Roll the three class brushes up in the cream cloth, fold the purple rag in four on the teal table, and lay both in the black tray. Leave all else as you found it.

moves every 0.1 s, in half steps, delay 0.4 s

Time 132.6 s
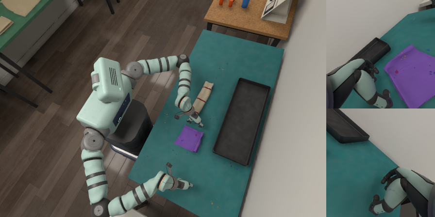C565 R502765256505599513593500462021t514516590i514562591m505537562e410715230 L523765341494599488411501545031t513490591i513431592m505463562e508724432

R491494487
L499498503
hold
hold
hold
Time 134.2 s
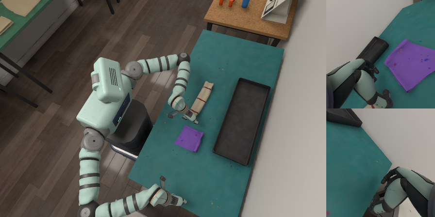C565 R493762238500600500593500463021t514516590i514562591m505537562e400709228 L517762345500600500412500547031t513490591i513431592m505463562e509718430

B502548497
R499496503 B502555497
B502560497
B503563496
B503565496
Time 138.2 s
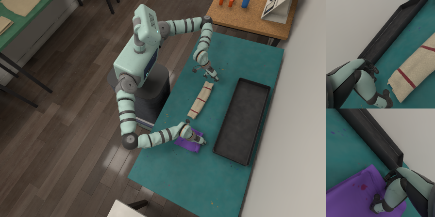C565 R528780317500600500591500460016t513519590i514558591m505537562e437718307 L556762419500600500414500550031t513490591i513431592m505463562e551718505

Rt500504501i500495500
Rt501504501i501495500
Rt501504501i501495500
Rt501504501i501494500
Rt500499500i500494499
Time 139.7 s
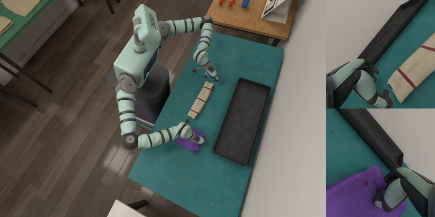C565 R528780317500600500591500460000t515527589i517542590m505537559e437718307 L556762419500600500414500550031t513490591i513431592m505463562e551718505

Rm500500498
Rt501512495i502489493m500500498
Rm500500498
hold
hold
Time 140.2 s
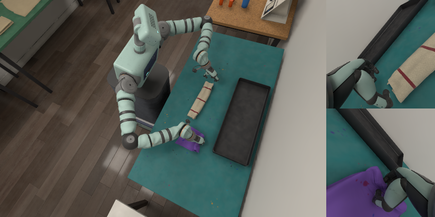C565 R528780317500600500591500460000t515528590i517541591m505537555e437718307 L556762419500600500414500550031t513490591i513431592m505463562e551718505

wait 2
Rt501510496i502492494m500500501
R498498501t500501500i500504499m500499504
Rt499489501i498519501m500499508
Rt498486502i497522501m500500506
Rt498484501i497521500m500500506
Rt499486501i499510500m500500504
Rt499489500i499503500
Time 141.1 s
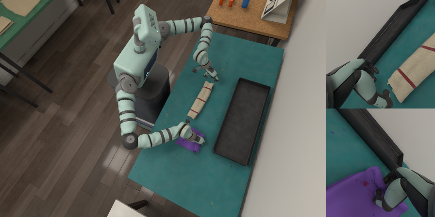C565 R528780317500600500591500460000t515529590i516544591m505537555e437718307 L556762419500600500414500550031t513490591i513431592m505463562e551718505

Rm500500501
Rt500495499i500499500
Rt501497499
R498498501t501499499
Rt502500499
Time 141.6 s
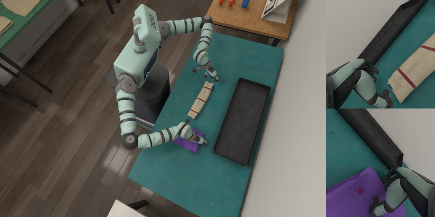C565 R528780317500600500591500460027t513511591i513566592m505536563e437718307 L556762419500600500414500550031t513490591i513431592m505463562e551718505

R496498502
R497496504t502501499
R499496503t502501499
Rt501501499
R498494501t501501499
R498492501t500501499
R498492501t499501500
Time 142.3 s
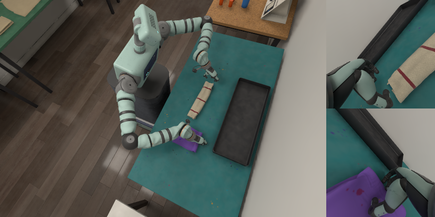C565 R528780317500600500591500460028t514511591i513565592m505536563e436718306 L556762419500600500414500550031t513490591i513431592m505463562e551718505

R498492501
R499492503
hold
hold
hold
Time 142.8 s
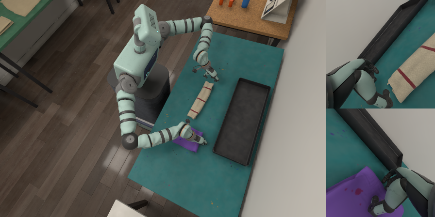C565 R528779317500600500591500460025t514513590i513565592m505536563e436718306 L556762419500600500414500550031t513490591i513431592m505463562e551718505

R496498502t500504500i501495500
R496500502
Ri501495500
Rt500502500i500495500
Ri500495500
Rt500502500i500495500
Rt501504500i501495500
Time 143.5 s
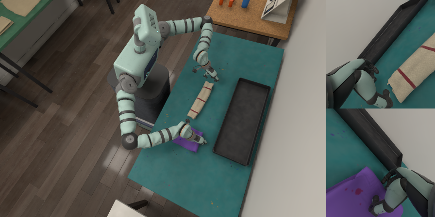C565 R528779317500600500591500460021t514515590i514562592m505536563e436717306 L556762419500600500414500550031t513490591i513431592m505463562e551718505

Rt501504500i501495500
Rt501504500i501495500
Rt500504500i500495500
Rt500504500i500495500
Rt500504500i500495500
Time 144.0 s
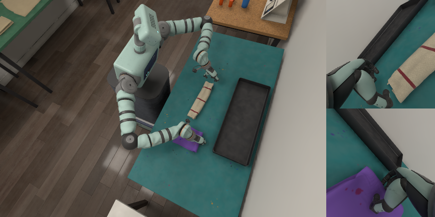C565 R528779317500600500591500460014t514519590i514555592m505536563e436718306 L556762419500600500414500550031t513490591i513431592m505463562e551718505

Rt500504500i501495500
Rt500504500i501495499
Rt500504500i501495499
Rt500504500i500495499
Rt500505499i500495498
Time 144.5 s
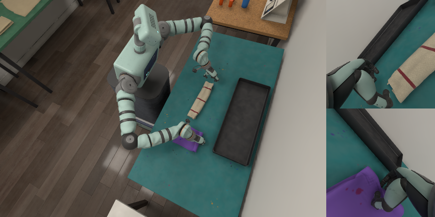C565 R528779317500600500591500460005t515525591i515548592m505536563e436718306 L556762419500600500414500550031t513490591i513431592m505463562e551718505

Rt500502499i500498499
Rt501507497i501493496m500500498
Rt502511495i503490493m500500497
Rt502513493i503488491
Rt502512494i503488491m500500497
hold
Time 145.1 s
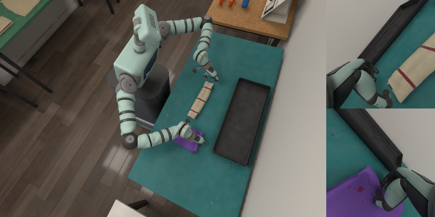C565 R528779317500600500591500460000t514528591i516544593m505536563e436717306 L556762419500600500414500550031t513490591i513431592m505463562e551718505

Rm500500497
R500498500
R505494497501498502500m500500497
R513490495503498505500
R520492494503500505500m500500498
R520494492503500505500m500500498
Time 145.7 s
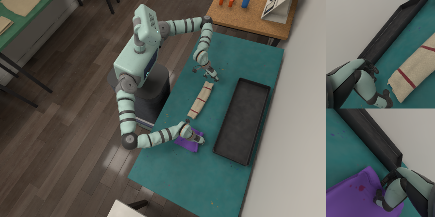C565 R528779317500600500591500460000t514530590i516543592m505536558e436717306 L556762419500600500414500550031t513490591i513431592m505463562e551718505

R519498493503500505500m500501498
R515498494
R508498498m500501499
R502496499498500501500
hold
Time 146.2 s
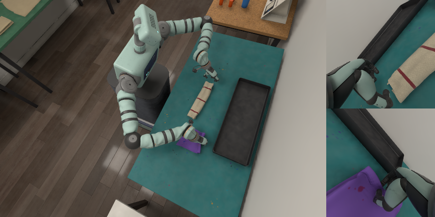C565 R532778315495600503592505460000t514530589i516543592m506536554e441718307 L556762419500600500414500550031t513490591i513431592m505463562e551718505

R499498503500500500500
hold
hold
R499492503499500498500
R508466507495502491500
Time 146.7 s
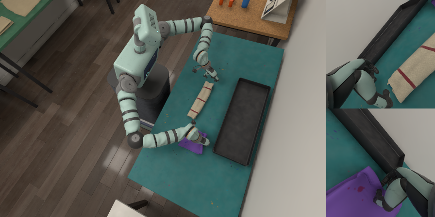C565 R534778314494600503592507460000t514530589i516543591m506538553e443718308 L556762419500600500414500550031t513490591i513431592m505463562e551718505

R518440513492504484500
R523430517490504480500
R526430520492502480500
R534438523493502481500
R542446525491502482500
R547454525492500484500e540498511
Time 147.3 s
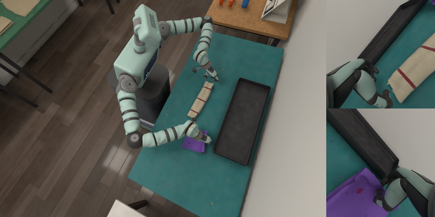C565 R537770316502600499591498459000t514530589i516543592m506538553e443716308 L556762419500600500414500550031t513490591i513431592m505463562e551718505

R551462525493500483500e543502514
R556474512493500483500
R557486497492500484500
R557498484492500484500
R557506475492500484500
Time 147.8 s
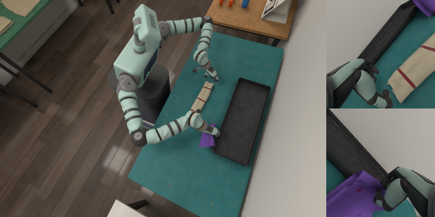C565 R550755322519598491588479458000t514530589i516543592m506538553e449714309 L556762419500600500414500550031t513490591i513431592m505463562e551718505

R556514473492500484500
R554518474493500486500
R551522473494500489500
R550526474495500491500
R548530475495500491500
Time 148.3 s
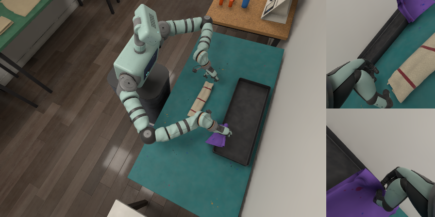C565 R567754319533593485584464460000t514530589i516543592m506538553e459719314 L556762419500600500414500550031t513490591i513431592m505463562e551718505

R546532476495500491500e545520535
R543536478495500491500e545518539
R539538480495500491500
R534538482496500493500
R530540484496500493500
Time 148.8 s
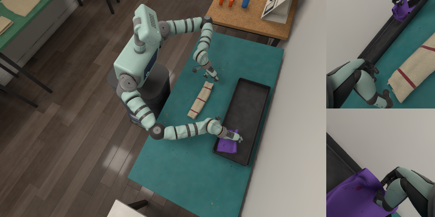C565 R582761312541589481581455462000t514530589i516543592m506538553e470726321 L556762419500600500414500550031t513490591i513431592m505463562e551718505

R526538484
R520534487498500496500
R509516495
hold
hold
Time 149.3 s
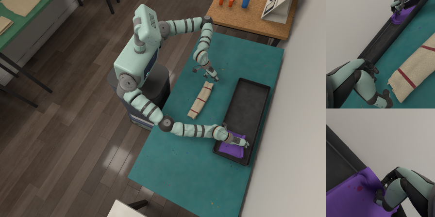C565 R593773306547586479578449463000t514530589i516543592m506538553e481731333 L556762419500600500414500550031t513490591i513431592m505463562e551718505

hold
Ri502489493
Rt502506498i501495496m500500502
R492498502499500498500t501496502i499507499m500500505
Rt500490501i498516500m500498506
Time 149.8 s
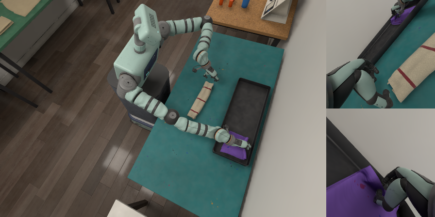C565 R596776305548585478577447464000t514530589i516543592m506538553e489732343 L556762419500600500414500550031t513490591i513431592m505463562e551718505

Rt500488501i498516500m500499507
R494498501t500487501i499512500
Rt500487501i499504500m500500503
Rt500488501i500501500
R493502499
R496484497t501490502
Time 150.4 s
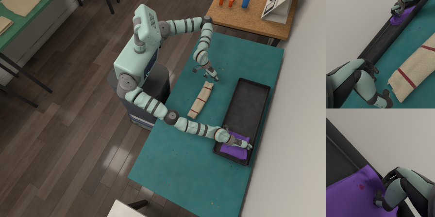C565 R596776305548585478577447464007t514527589i514556591m506536559e488732343 L556762419500600500414500550031t513490591i513431592m505463562e551718505

R496462497t500485501i499506500
R488448506501502502500t499485500i499509500
R472446519503504505500t499496500
R451454537505506509500t499502500
R434462550506508512500t500505499e448484444
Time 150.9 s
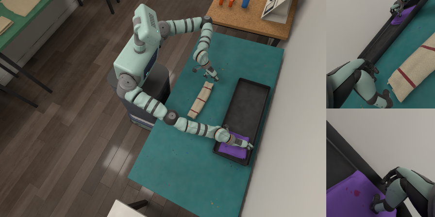C565 R596774305547585478577448464020t514516590i514560591m506536562e488731341 L556762419500600500414500550031t513490591i513431592m505463562e551718505

R428468556510508515500
R427474559511506517500
R425480559509504518500
R421490561508504516500e467488476
R421496564508502516500e468488478
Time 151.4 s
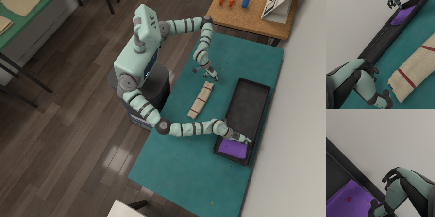C565 R587762312541589478578453459032t513508591i513569591m506536562e476727326 L556762419500600500414500550031t513490591i513431592m505463562e551718505

R419500565510500515500e472492481
R419504565510500515500e474494484
R421504564508500516500
R422504566508500516500
R420504567510500515500
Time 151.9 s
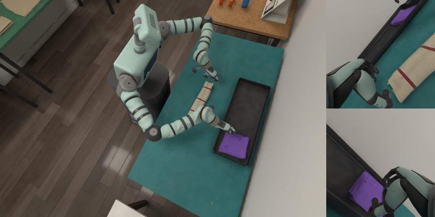C565 R566758328528595484582468452030t513510591i513569591m506536562e465723317 L556762419500600500414500550031t513490591i513431592m505463562e551718505

R420502567510500515500
R421504564508500516500 L498498501
R423508560508500516500 L497502499
R431514554507500514500e503490501 L495508498
R447532541507500514500e506502503 L489522497
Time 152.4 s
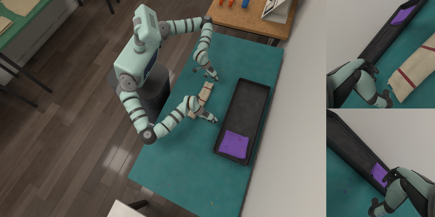C565 R543759346516598491585482450030t513510591i513569591m506536562e458721313 L556762419500600500414500550031t513490591i513431592m505463562e551718505

R463544528509500513500 L487532496
R481530515 L490522498
L496504500
R496498502
hold
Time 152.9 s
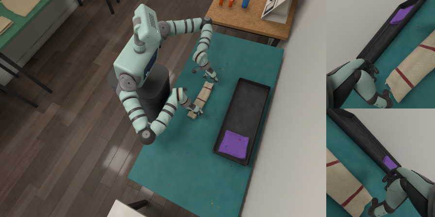C565 R524764360504600497586495449030t513510591i513569591m506536562e457720313 L555765419500600500414500550031t513490591i513431592m505463562e551720504

R498502501 L498500501
R501520502 L500518500
R502536504 L501536502
R503540505 L502540504
R500538504 L501536502
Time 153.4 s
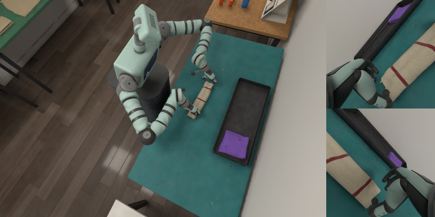C565 R521768362501600500586499449030t513510591i513569591m506536562e457722313 L554768418500600500414500550031t513490591i513431592m505463562e551722503

R497530504 L498530501
R498522501 L498522501
R498512501 L498510501
L498502501
Rt499500500
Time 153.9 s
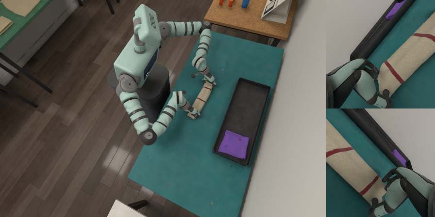C565 R522777363500600500586500449030t513510591i513569591m506536562e457728314 L555777418500600500414500550031t513490591i513431592m505463562e549728504

Rt500502500i500497500 Lt500498500i500503500
Rt500505500i500495500 Lt501495500i501505500
hold
Rt501505500i501495500 Lt501495499i501505500
Ri501495500 Li500505501
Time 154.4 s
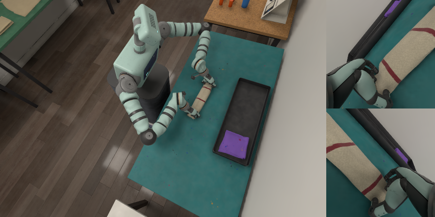C565 R522780363501600500586500449030t513510591i513569591m506536562e457730314 L554780419500600500414500550031t513490591i513431591m505463562e549731504

Ri501495500
Rt500502500i500495500 Lt500498500i500505500
Ri500495500 Li501505500
Rt500503500i500495500 Lt500498500i501505500
Rt500504500i500496500 Lt500496500i500504500
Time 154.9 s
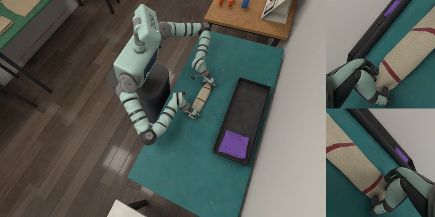C565 R522780363501600500586500449021t514515590i514562591m506536562e457730314 L554780418500600500414500550022t514484590i514437591m505463562e549731504

Rt500504500i500496500 Li500504500
Rt501504500i501496500 Lt500496501i500504501
Rt501504500i501496500 Lt501496501i501504501
Rt501504500i501496500 Lt501496500i501504501
Rt500504500i500496500 Lt501496500i501505500
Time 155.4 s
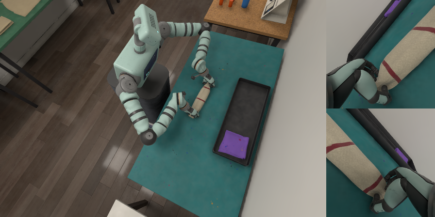C565 R522781363500600500586500449014t514519590i514555591m506536562e457731314 L554780418500600500414500550015t514481590i515444591m505463562e549731504

Rt500504500i500496500 Lt500496500i500505500
Rt500504500i500495500 Lt500496500i500505500
Li500505500
Rt500503500i501495500 Lt500496499i501505499
Rt500504500i501495500 Lt500500499i500501499
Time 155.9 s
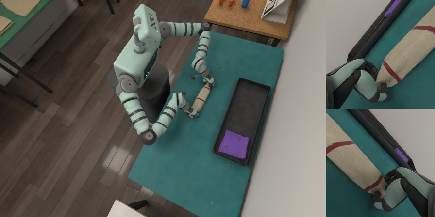C565 R522780363501600500586500449006t515524590i516550591m506536562e457731314 L554780418500600500414500550007t515476591i516450592m505463562e549731504

Lt500495497i501505497m500500499
Rt500505500i501495499 Lt501490495i502509495m500500497
Rt500502499i500498499 Lt501487494i502512494
Rt500507496i501493495m500500499 Li502510494m500500497
Rt501512494i502489493m500500497 Li502510494m500500497
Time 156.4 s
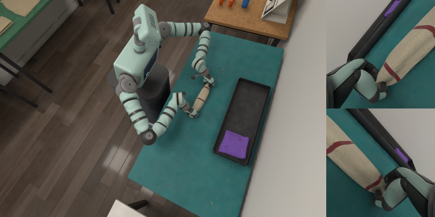C565 R522780363501600500586500449000t515528591i516545592m506536562e457730314 L554780418500600500414500550003t515474591i516454592m505463562e549731504

Rt501513494i502488492 Lt501488495
Rt501512494m500500497 Lm500500497
Rm500500497 Lt501488494
Li502511494m500500498
Rm500500497 Lm500500498
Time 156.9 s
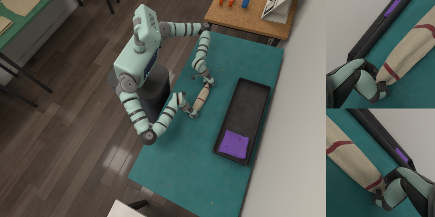C565 R522780363501600500586500449000t515530590i516543592m506536561e457730314 L554780418500600500414500550000t515472590i516456591m505463558e549731504

hold
Rm500500497 Lm500499498
R498494501 L498494501
R502470499499500498500m500501498 L500470500497500499500
R504446498497500495500 L504446498495500496500t501487494
R504436498495500494500m500501499 L504436498496500493500i502511493
R506436499495500494500 L506436499496500493500
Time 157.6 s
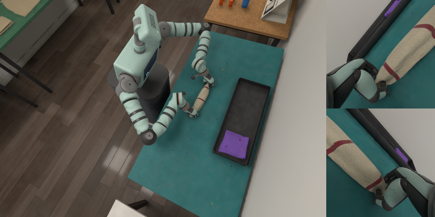C565 R522780363501600500586500449000t515530590i516543592m506536555e457730314 L554780418500600500414500550000t515472590i516456591m505463553e549731504

R521444496497498495500 L519446497497500495500
R537456492497498495500 L532458492497498495500
R553470486496498493500 L548470488496496493500
R566478484496496493500 L562480488496496493500
R573482484496496493500 L566484488496496493500
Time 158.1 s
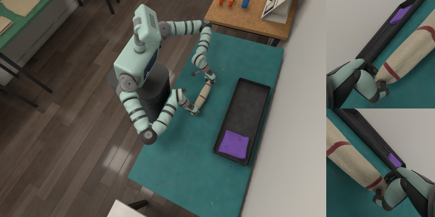C565 R524768362505600497586494449000t515530590i516543592m506538553e458723314 L556768418505600497414505550000t515472590i516456591m505462553e550724505

R575484483496496493500 L564484489496496493500
R575484483496494493500 L564484489496496493500
R574484482496494493500 L565484486496496493500
R574486482497496490500 L565484486496496493500
R574486482497496490500 L565486486496496493500e503498480
